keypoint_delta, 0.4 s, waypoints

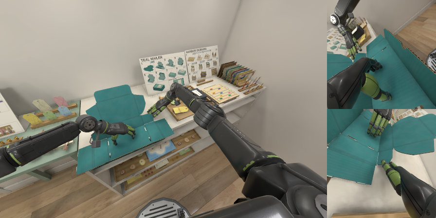R -7 562 533, 7 100 1, -99 7 -14, 28, tips 56 104 75, 27 143 97, 4 151 105, -18 145 98, -39 121 88. L -218 547 325, 0 100 1, -89 1 -46, 82, tips 14 1 125, 21 -94 126, 4 -98 125, -12 -98 121, -27 -98 106. Base. Camera 1403, 0 69 73, 100 0 0

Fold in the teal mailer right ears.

R500500499i500500500m500503496l500502497 L499510498503500501496500497t501499500i500499500m500500501r500500500l500500500 B500500500
